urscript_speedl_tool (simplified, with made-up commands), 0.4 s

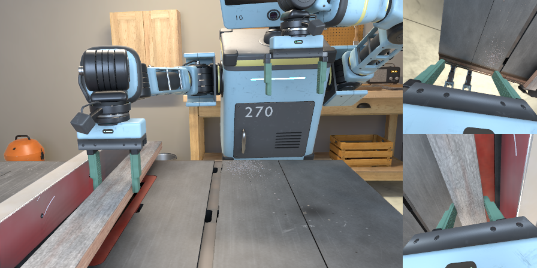R -162 221 581, -1 100 0, -100 -1 4, 60. L 216 75 793, 0 100 0, -100 0 1, 110. Camera 1237, -1 22 98, 100 3 0

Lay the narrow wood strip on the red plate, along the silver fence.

right: speedl(in_tool([0.000, 0.023, 0.006, -0.01, 0.00, 0.07]), a=5)
right: rq_move(150)
left: speedl(in_tool([0.000, 0.000, 0.000, 0.00, 0.00, 0.00]), a=5)
left: rq_move(0)
